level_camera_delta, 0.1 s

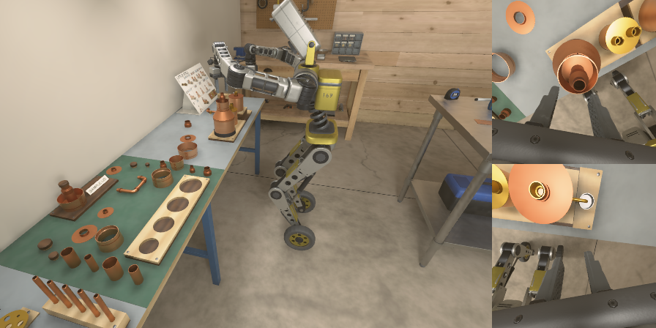R 21 489 1646, 0 100 0, -10 0 100, 31. L -139 432 1346, 0 100 0, 86 0 51, 43. Base. Camera 720, -1 57 82, 100 2 0

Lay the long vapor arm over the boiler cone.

R500500500 L505491466500499500500 B500500500
